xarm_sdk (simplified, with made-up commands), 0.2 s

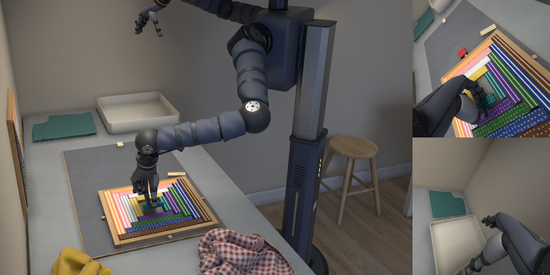R 622 5 430, 0 0 -100, 100 0 0, 96, tips 15 -12 123, 21 106 124, 4 106 125, -13 107 122, -28 104 102. L 189 626 51, -27 24 -93, -71 61 37, 21, tips 14 -27 125, 23 -64 125, 6 -63 126, -10 -41 62, -21 -40 57. Base. Camera -516 1609 804, 43 -81 -40, -88 -47 1
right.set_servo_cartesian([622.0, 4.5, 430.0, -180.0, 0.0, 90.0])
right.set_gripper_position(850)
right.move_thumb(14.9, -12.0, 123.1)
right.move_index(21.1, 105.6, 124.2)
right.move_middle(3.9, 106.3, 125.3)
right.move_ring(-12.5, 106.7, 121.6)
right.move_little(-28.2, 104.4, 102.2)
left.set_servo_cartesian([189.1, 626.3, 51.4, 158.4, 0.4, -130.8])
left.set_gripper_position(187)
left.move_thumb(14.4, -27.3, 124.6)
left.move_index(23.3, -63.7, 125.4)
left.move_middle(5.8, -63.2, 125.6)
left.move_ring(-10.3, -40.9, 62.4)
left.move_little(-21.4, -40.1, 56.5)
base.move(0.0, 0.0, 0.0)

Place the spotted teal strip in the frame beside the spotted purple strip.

right.set_servo_cartesian([622.2, 4.3, 430.1, -180.0, 0.0, 90.0])
left.set_servo_cartesian([187.7, 627.1, 50.8, 158.0, 0.1, -130.6])
left.set_gripper_position(55)
left.move_thumb(14.2, -30.2, 124.0)
left.move_index(23.2, -62.2, 124.9)
left.move_middle(6.2, -62.4, 125.4)
left.move_ring(-10.5, -41.0, 62.3)
left.move_little(-21.0, -40.2, 56.4)
base.move(0.0, 0.1, 0.0)
